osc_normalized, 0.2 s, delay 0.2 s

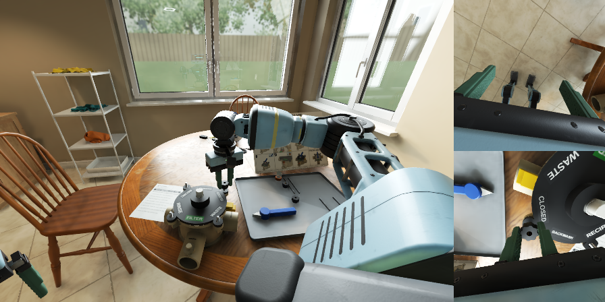R 462 -471 902, 0 -1 -100, 50 87 0, 28. L 538 30 928, 0 0 -100, 0 -100 0, 110. Base. Head -56 27. Camera 187 -76 1270, 50 -74 -45, -83 -56 0

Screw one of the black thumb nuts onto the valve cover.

[0.001, 0.002, -0.008, 0.003, -0.004, -0.592, 1.00, 0.000, 0.000, 0.000, 0.000, 0.000, 0.000, -1.00, 0.000, 0.000, 0.000, 0.000, 0.000]
